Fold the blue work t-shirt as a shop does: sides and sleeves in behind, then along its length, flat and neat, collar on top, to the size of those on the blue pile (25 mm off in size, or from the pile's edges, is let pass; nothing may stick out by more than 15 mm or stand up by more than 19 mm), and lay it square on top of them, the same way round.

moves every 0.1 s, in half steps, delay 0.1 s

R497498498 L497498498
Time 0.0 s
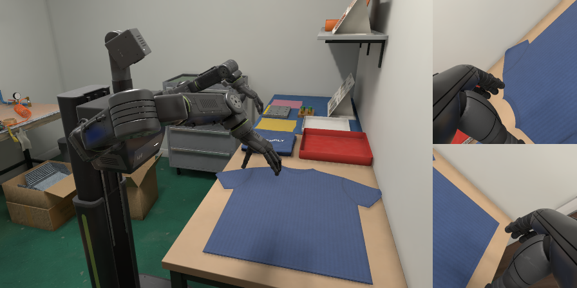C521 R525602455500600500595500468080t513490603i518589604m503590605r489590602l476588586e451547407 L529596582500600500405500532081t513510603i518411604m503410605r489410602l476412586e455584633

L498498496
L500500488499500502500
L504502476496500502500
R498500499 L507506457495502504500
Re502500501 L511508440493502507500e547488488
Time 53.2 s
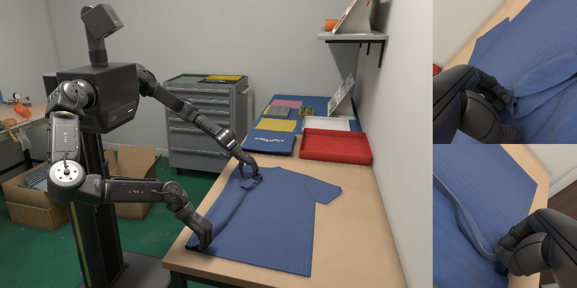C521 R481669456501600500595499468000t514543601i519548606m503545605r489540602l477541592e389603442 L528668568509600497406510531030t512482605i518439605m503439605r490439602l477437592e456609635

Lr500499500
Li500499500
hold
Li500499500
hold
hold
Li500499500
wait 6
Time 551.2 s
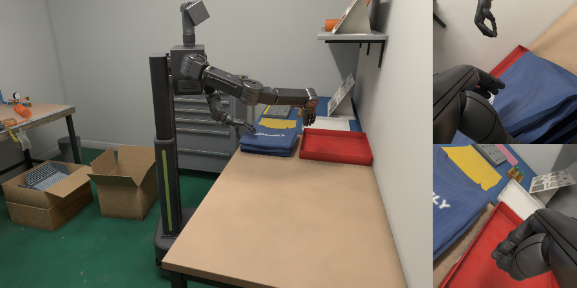C521 R608630636503600509531490594000t510538602i519541605m503543606r489542602l477544592e531577590 L535655670545588485417548528081t512511603i518411604m503410605r490410602l476413586e488620759

L514460533503500507500t500495502i500502501m500502500r500502500l500502501
L525470543504500512500t500498501i500503501r500503500
L531472547505500515500t500493502i500506501m500502500r500507500l500502501
L535472552505500518500t500496500i500505500m500504500r500504500
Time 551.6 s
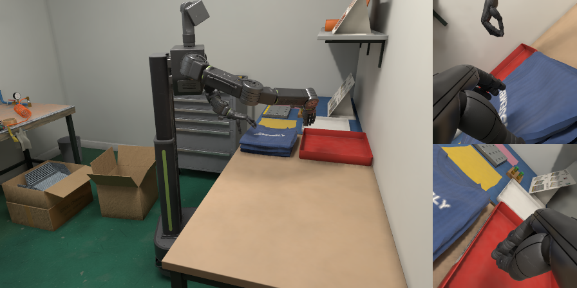C521 R608630636503600509531490594000t510538602i519541605m503543606r489542602l477544592e531577590 L538649676541590486415543528081t513507604i518415605m503413605r490414602l477417589e487619763

L536468555507500519500t500496500i500503500m500507500r500504500l500502501
L533466555507500522500t500498499i500503499m500505500r500504500l499502501
L534462554509500523500t500495500i500504500m500506500r500507500l500504502
L532460550508500524500i500504500m500505500r500504500l500504502
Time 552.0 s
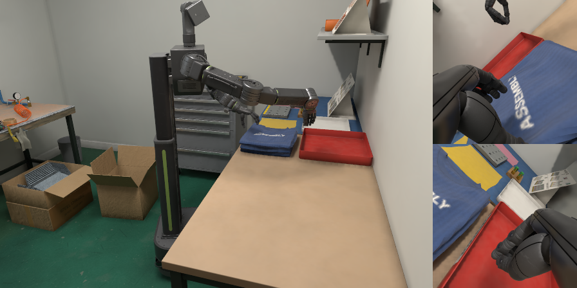C521 R608630636503600509531490594000t510538602i519541605m503543606r489542602l477544592e531577590 L543644684531595490410533530069t513502605i518421605m503419605r490420602l477420590e492613770

L528460545510500525500t500493500i500507500m500507500r500506500l500504501e545452527
L521458533510500528500t500490500i500504500m500510500l500505501
L516458523510500528500t500490500i500506500m500507500r500506500l500507500
L509456511509500530500t500490500i500505500m500506500r500510500l499507499e571442501
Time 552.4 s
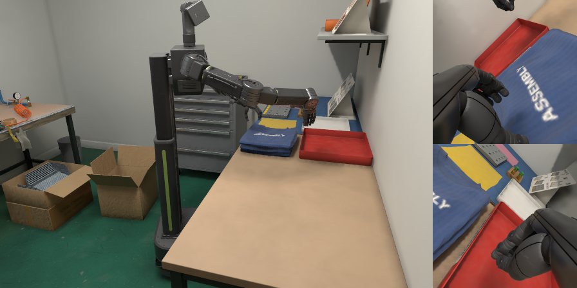C521 R608630636503600509531490594000t510538602i519541605m503543606r489542602l477544592e531577590 L548638692516598495407517531052t513493605i518427605m503428605r490427602l478429593e498606775

L503456502511500531500t500496500i500507500m500507500r500507500l499507499e600400504
L502458501511500531500t500493500i500510500m500508500r500509500l499502499e610374500
L502460501512500532500i500512500m500507500r500507500l500505500e599372495
L502460504512500532500t500491500i500511500m500505500l500505500e576388490
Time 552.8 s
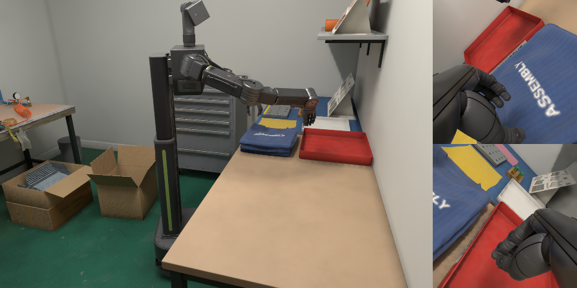C521 R608630636503600509531490594000t510538602i519541605m503543606r489542602l477544592e531577590 L548631692500600500405500532035t513484605i518437606m503437605r490437602l477436592e512593775

L498460503511500534500t500494500i500506500m500507500r500506500l500508500e559404486
L496460502511500531500t500495500i500506500r500506500l500505500e547418483
L494464501511498531500t500495500i500506500m500507500r500506500l500505500e539430480
L494466501510498528500t500495500i500506500m500506500r500506500l500505500e532436485
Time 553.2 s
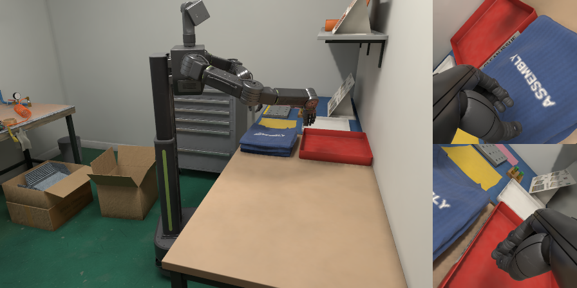C521 R608630636503600509531490594000t510538602i519541605m503543606r489542602l477544592e531577589 L548625693482598506407481531019t513477605i518446606m503444605r490444602l477443592e523576773

L494470501508500527500t500494500i500506500m500506500r500506500l500505500e527442482
L494474501508500524500t500494500i500506500m500506500r500506500l500505500e522448485
L493478503506500520500t500494500i500507500m500506500r500506500l500505500e516458487
L494484501504500512500t500494499i500506499m500506499r500506500l500505500
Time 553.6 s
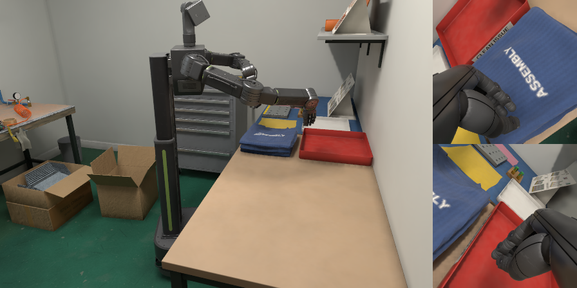C521 R608630636503600509531490594000t510538602i519541605m503543606r489542602l477544592e531577589 L547620693467594511411465530005t513471605i518454606m503452606r490452603l476449592e527566771

Lt500494499m500506499r500505500l500506500
Lt500495498i500503499m500501499
Lt501491497i499505498m500501499
hold
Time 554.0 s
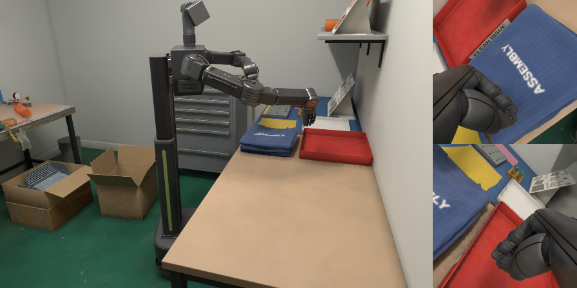C521 R608630636503600509531490594000t510538602i519541605m503543606r489542602l477544592e531577589 L546619693464592512412462529000t513465604i518457606m503457604r490457603l476456592e529563770

Lt500497499i500504499
B503503500
B511513500
Lt501497499 B522524500
L505502511499500502500i499503499m500500501 B529532500
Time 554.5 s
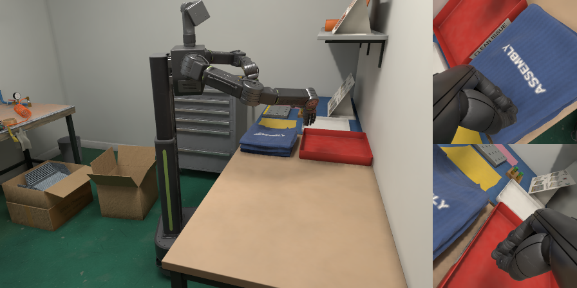C521 R609630637503599510531490594000t510538602i519541605m503543606r489542602l477544592e533577591 L547619694464592513412462529000t512465604i518458606m503457604r490457603l476456592e530563772

B528531500
Rt500501500 Lt501496499 B520523500
B509510500
hold
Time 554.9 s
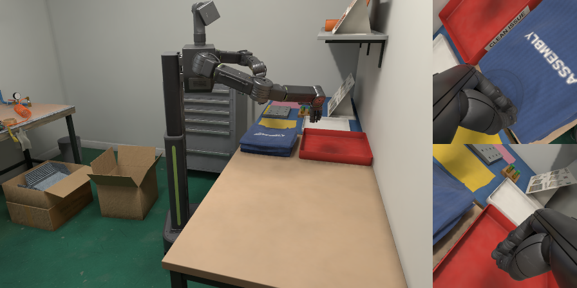C521 R622631652502600509531491595000t510538602i519541605m503543606r489542602l477544592e543577604 L560620709462592512413461529000t512465604i518458605m503457605r490457603l476456592e541563784

hold
hold
hold
hold
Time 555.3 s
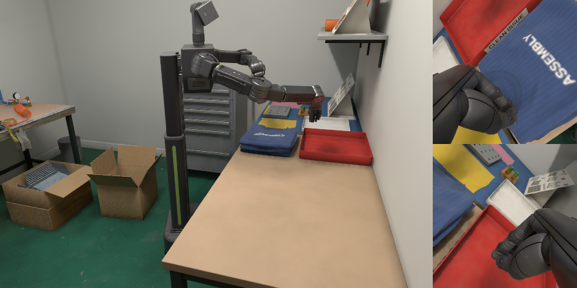C521 R619630649503599510531490594000t510538602i519541605m503543606r489542602l477544592e543577603 L557618706464592513412461529000t512465604i518458605m503457605r490457603l476456592e541563784

hold
hold
hold
hold
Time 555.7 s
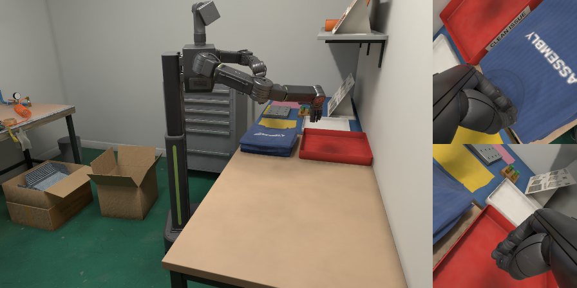C521 R621630651503600509531490594000t510538602i519541605m503543606r489542602l477544592e543577604 L559619708463592512413461529000t512465604i518458605m503457605r490457603l476456592e541563784

hold
hold
R498502511504502501500t500500499i501500500m500499499 Li500502499
R495506518507504500500t500498500i500502501m500500499r500502500l500501500
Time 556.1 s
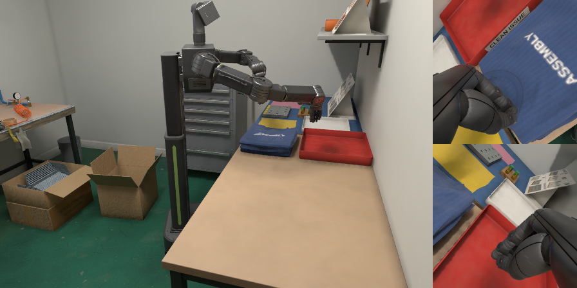C521 R620630650503600509531490594000t510538602i519541605m503543606r489542602l477544592e543577604 L559619708463592512413461529000t512465604i518458605m503457605r490457603l476456592e541563784

R491512528512504500500t500490501i501508501m500507501r500507500l500505500
R491516535515506503500t500491501m500505500r500505500l500504500
R492518541518506502500t500488501i500511500m500509500r500509500l500510500
R492520545519508503500t501495501i499505500m500504500r500504500l500505500
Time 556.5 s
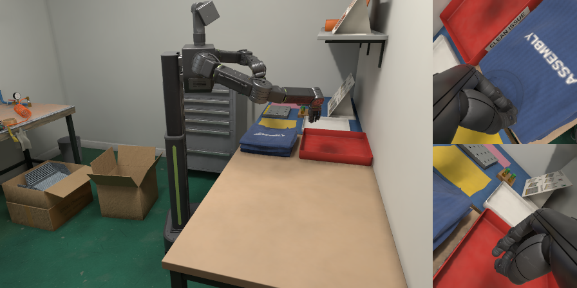C521 R620632654503599515533485593003t510531603i520546606m503547606r489547602l477547592e543579605 L558619708463592512413461529000t512466604i518459605m503457605r490457603l476456592e541563784

R491522549521508502500t501493501i499508500m500508500r500508500l500509500
R490524551522508503500t501497501i499504500m500504500r500504500l500505500
R490524551522508503500t501492501i499508500m500508500r500509500l500508500 Lt501496499
R489522553524508504500t501498501i499502500m500502500r500503500l500503500
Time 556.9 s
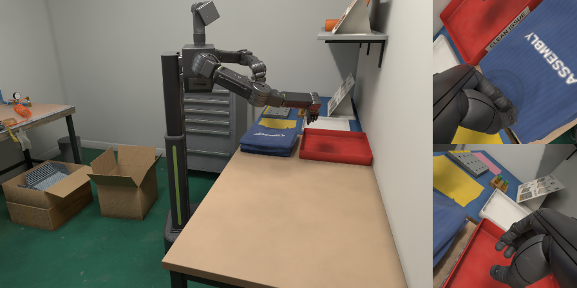C521 R619636662502597526538476589019t511523604i519555606m503555606r489554602l477556592e542584607 L559619708463592512413461529000t512466604i518459605m503457605r490457603l476456592e541563784

R489524553524508504500t501494500i500506500m500506500r500507500l500507500
R492524552522508503500t501499500i500501500m500501500r500501500l500502500 Lt501496498m500501499
R490524551522508503500t501494500i500506499m501506499r500506500l500506500 Li501500500
R491524549521508502500t500499500i500501499m501501499r500501500l500501500
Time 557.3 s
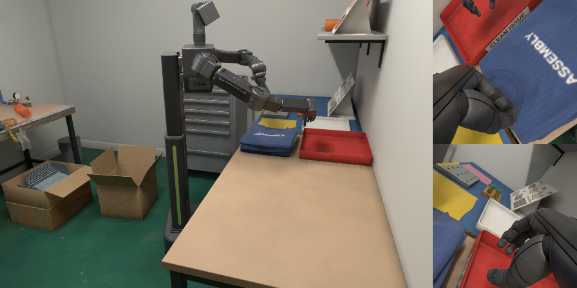C521 R618640671501592538542465584030t512518604i518560606m503560606r489561602l477563592e541590611 L559619708463592512413461529000t512466604i518459605m503457605r490457603l476456592e541563784

R491522547521508502500t500494500i500506500m500506500r500506500l500506500
R491518542518508502500t500498500i500502500m500502500r500502500l500502500
R491516535515506503500t500493500i500507500m500507500r500507500l500507500
R492514531513506502500t500489500i500511500m500511500r500511500l500509499
